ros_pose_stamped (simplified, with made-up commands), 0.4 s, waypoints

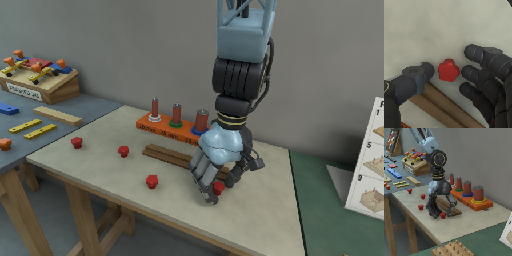R 409 -447 32, 2 -5 -100, -48 88 -6, 37, tips 0 -31 176, 30 30 178, 0 29 178, -30 29 178. Camera 49 -370 384, 87 2 -49, 9 -99 12
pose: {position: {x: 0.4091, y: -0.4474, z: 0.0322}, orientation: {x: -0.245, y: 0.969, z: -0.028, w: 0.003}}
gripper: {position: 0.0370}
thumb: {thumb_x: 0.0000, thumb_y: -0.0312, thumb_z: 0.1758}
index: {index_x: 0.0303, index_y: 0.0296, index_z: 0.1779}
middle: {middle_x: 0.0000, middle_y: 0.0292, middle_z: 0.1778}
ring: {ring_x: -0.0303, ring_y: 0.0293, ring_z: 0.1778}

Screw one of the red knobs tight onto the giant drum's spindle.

pose: {position: {x: 0.4091, y: -0.4474, z: 0.0323}, orientation: {x: -0.245, y: 0.969, z: -0.028, w: 0.003}}
gripper: {position: 0.0119}
thumb: {thumb_x: 0.0000, thumb_y: -0.0214, thumb_z: 0.1739}
index: {index_x: 0.0303, index_y: 0.0228, index_z: 0.1770}
middle: {middle_x: 0.0000, middle_y: 0.0220, middle_z: 0.1770}
ring: {ring_x: -0.0303, ring_y: 0.0227, ring_z: 0.1769}
